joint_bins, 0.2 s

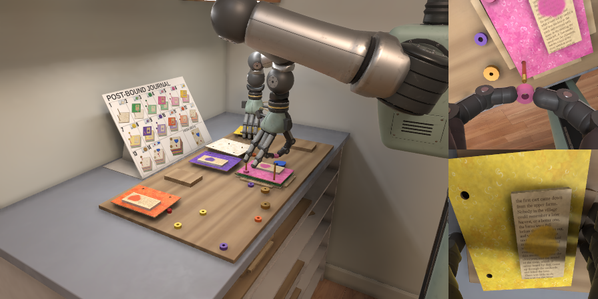R joints 97 29 -126 54 -67 24 16, 666 -356 890, 0 0 -100, -20 98 0, 124, tips 0 -72 145, 23 71 147, 0 70 147, -23 70 146. L joints 109 17 -108 120 -70 10 -108, 404 39 967, 0 0 -100, -50 -87 0, 14, tips 0 19 129, 23 -91 138, 0 -13 130, -23 -93 137. Torso joints 749. Base. Camera 49 948 1373, 47 -80 -37, -86 -51 1

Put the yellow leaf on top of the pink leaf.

128 128 128 128 128 128 128 252 128 128 128 128 128 128 128 128 128 128 128 128 125 128 126 128 129 124 126 0 128 128 128 128 128 128 128 128 128 128 128 128 128 128 128 128
